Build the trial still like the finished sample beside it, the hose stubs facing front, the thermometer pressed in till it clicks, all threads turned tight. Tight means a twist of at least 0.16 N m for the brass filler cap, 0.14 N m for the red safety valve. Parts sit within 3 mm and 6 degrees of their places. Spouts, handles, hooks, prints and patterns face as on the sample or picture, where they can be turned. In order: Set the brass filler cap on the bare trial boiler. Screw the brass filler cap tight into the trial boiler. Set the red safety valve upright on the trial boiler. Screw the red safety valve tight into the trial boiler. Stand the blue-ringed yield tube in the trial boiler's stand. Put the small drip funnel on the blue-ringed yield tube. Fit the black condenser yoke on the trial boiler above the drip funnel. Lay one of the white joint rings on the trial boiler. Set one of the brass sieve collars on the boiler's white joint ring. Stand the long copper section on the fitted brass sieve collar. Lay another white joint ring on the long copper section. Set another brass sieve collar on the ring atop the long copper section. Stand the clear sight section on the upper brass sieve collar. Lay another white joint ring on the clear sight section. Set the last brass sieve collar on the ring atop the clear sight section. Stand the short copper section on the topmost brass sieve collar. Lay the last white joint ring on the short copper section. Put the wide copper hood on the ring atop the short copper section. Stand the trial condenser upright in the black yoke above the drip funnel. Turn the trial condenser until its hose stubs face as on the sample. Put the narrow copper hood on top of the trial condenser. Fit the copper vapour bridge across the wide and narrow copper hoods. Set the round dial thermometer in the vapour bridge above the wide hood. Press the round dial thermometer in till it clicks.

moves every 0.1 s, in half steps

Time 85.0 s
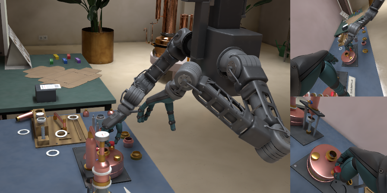C520 R472687606500600500406500467018t514531624i524563625m506563625r490542556e505655704 L517630538500600500582500442096t515512623i521394624m504394625r487393622e609632510

R500500498502584502500t503512496i499493498m500496498
R500500498502552502500t501505499i500498499m500498499
Rt500499500i500501500m500501500
Rt501497500i500503500m500503500
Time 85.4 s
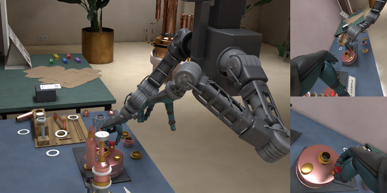C520 R472687606499600499400499507020t513530624i524564625m506564625r490542556e509658693 L517630538500600500582500442096t515512623i521394624m504394625r487393622e609631510

Rt501495500i500505500m500505500
hold
Rm500502500r500499503
Rr500499505
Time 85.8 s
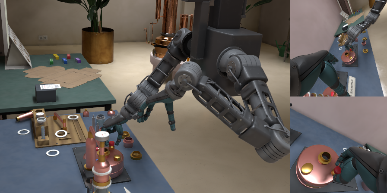C520 R472687606499600500400499507029t514525624i524569625m506569625r490542556e509658693 L517630538499600500582500442096t515512623i521394624m504394625r487393622e609632510

R500500502500498500500t501499500r500498506
R500500500500478500500m501500500r500499506
R500500500502452500500r500499505
R498500502502424500500e469476571
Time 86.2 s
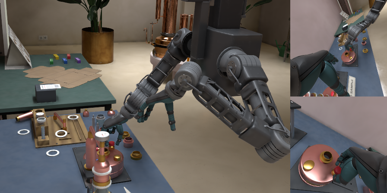C520 R472687606499600501400499491030t515524624i524569625m506569625r490540564e507657697 L517630537499600500582500442096t515512623i521394624m504394625r487393622e609632510

R498500502500406498500r500500502
R498500504500398498500m500501501
R500500502498394498500e459446576
R502500500498394498500
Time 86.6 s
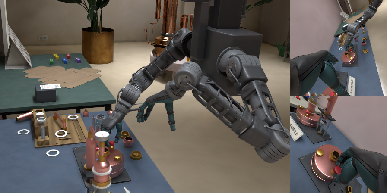C520 R472687606499600501430501429030t515524624i524569625m507569626r490540566e500649713 L517630538499600500582500442096t515512623i521394624m504394625r487393622e609632510

R498500500498394500500
R498500500498398500500
R498500500500402498500
R500498498500404498500
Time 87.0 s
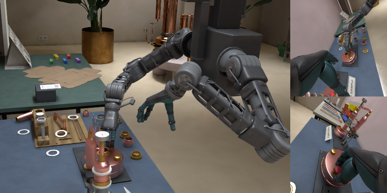C520 R472687606499600501494501400030t515524624i524569625m507570626r490540566e491638717 L517630538499600500582500442096t515512623i521394624m504394625r487393622e609632510

R498498498500404498500
R498500498500402498500
R500500498500396498500
R502500498500394498500e475478411
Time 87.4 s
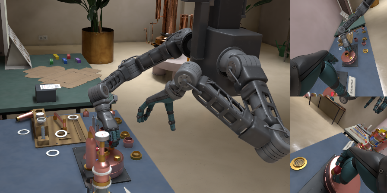C520 R471687606499600501559501419030t515524624i524569625m507570626r490540566e485634706 L517630538499600500582500442096t515512623i521394624m504394625r487393622e609632510

R500498498500394500500
R500498498500394500500
R500500498500394500500e488462396
R500500498500404500500t500505500i500495500m500494500
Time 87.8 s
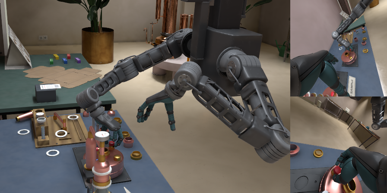C520 R472687606500600500598500481030t515524624i524569625m507570626r490540566e482628686 L517630538500600499582500442096t515512623i521394624m504394625r487393622e609632510

R498500500500420500500
R500500500500444500500t500505500i500495500m500494500
Rt500504500i500499500m500496500
R500500500502508502500t500501500i499498500m500498499
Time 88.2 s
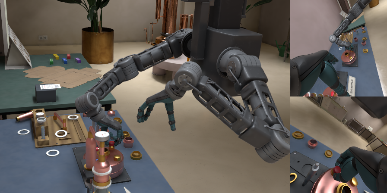C520 R472687605500600500597500523021t515529625i524565626m507564626r490540566e482624675 L517630538500600500582500442096t515512623i521394624m504394625r487393622e609632510

R498502502502540502500t500506498i499495499m499496498r500500499
R500502502500570500500t501511497i499492498m499493497r500500497e494516564
R500502502498596500500t502515495i499492497m499492496
R500500502500612500500m500493497r500500497
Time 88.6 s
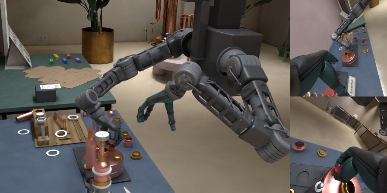C520 R471687606499600500598501479018t514530624i524563625m506562625r490540563e482627687 L517630538499600500582500442096t515512623i521394624m504394625r487393622e609632510

R500500502500618500500t502515496i498491498m500493498r500500497
R500500502498616500500t503515496m500493498r500500497e514518612
R500500502498612500500r500500497
R502500502498594500500
